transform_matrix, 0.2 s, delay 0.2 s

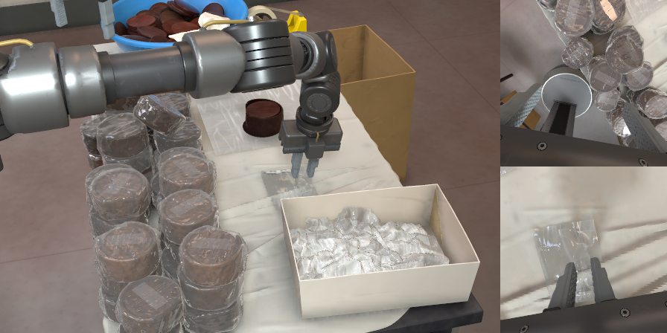R 616 -428 779, 8 22 -97, 70 -71 -10, 21. L 454 -57 1079, 0 0 -100, 0 -100 0, 110. Camera -423 -1016 1617, 68 47 -57, 54 -84 -4
right matrix: 0.714 0.696 0.080 0.616 0.669 -0.711 0.217 -0.428 0.207 -0.102 -0.973 0.779; gripper: 0.021
left matrix: 1.000 -0.001 0.000 0.454 -0.001 -1.000 0.001 -0.057 0.000 -0.001 -1.000 1.079; gripper: 0.110

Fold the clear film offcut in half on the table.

right matrix: 0.714 0.696 0.079 0.616 0.669 -0.711 0.217 -0.428 0.207 -0.102 -0.973 0.782
left matrix: 1.000 -0.001 0.000 0.454 -0.001 -1.000 0.000 -0.057 0.000 0.000 -1.000 1.079
